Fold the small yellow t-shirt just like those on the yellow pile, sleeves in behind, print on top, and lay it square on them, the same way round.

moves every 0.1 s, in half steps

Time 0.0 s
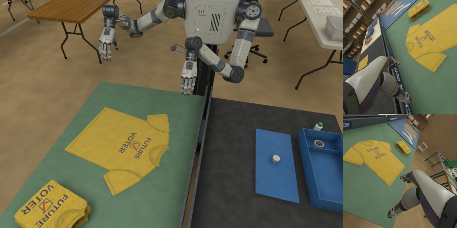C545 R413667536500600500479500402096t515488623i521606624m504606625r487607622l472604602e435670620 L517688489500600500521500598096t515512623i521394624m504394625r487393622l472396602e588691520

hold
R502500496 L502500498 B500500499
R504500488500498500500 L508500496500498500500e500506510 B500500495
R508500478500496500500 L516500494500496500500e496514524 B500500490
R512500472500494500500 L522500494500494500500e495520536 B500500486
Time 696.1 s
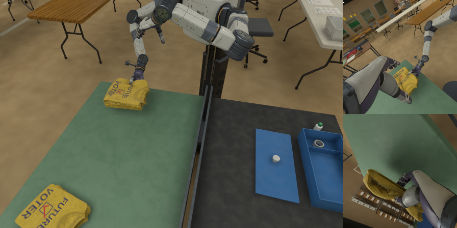C545 R434716523481474405496597474030t515530624i524575626m507576625r490542559l478540553e434661642 L476623501503597525586510449096t515512623i521395624m504394625r487393622l473399604e566612457

R495498440 L532444490504518520500
R495498440 L532448492502516520500e532496496
R497498440 L532452492502516518500
R499498440500502500500 L530452492502514518500
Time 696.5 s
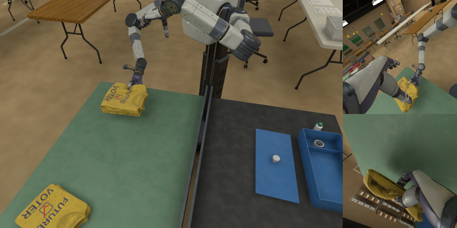C545 R433716510481474405496596474030t515530624i524575626m507576625r490542559l478540553e433662631 L483613499493596526577522440096t515512623i521395624m504394625r487393622l473399604e572611456

R501498442 L528458494502514516500
R503496442 L526460494500512516500
R505498442 L524464494500512516500
R507498442 L524466496500512514500
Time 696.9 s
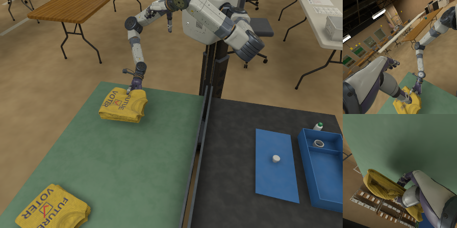C545 R434716500480474406495597474030t515530624i524575626m507576625r490542559l478540553e434664620 L487605498485595527570530435096t515512623i521395624m504394625r487393622l473399604e576612456

R509498444 L524468496500510514500
R511500446 L524470496500508514500
R513500448 L522472498500508514500
R515498450500502500500 L520474500500508512500
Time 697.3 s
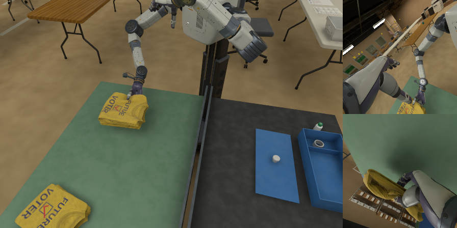C545 R436716487480474406495597474030t515530624i524575626m507576625r490542559l478540553e436665609 L492598497476593529561537430096t515512623i521395624m504394625r487393622l473399604e579612456

R515498452 L514484500500506508500
R515498454 L506494500
R515498456
R517498456e515498456
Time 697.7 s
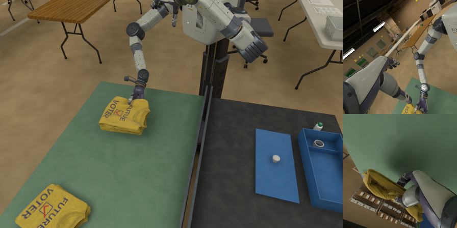C545 R439716479479474406495597474030t515530624i524575626m507576625r490542559l478540553e439665600 L493597497475592529558539429096t515512623i521395624m504394625r487393622l473399604e579613456

R517498460e515498458
R517498462e517500460
R517500466e517502466
R517500466e517502466
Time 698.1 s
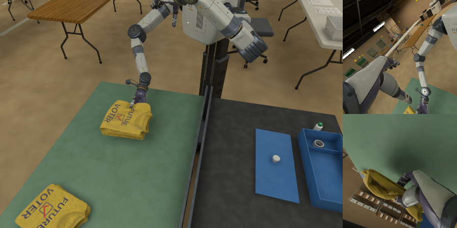C545 R443716471479474406495597474030t515530624i524575626m507576625r490542559l478540553e442665591 L493597497475592529559539429096t515512623i521395624m504394625r487393622l473399604e579613456

R518500468 L500500500e504496500
R518498470 Le504496500
R516498474
R516500476
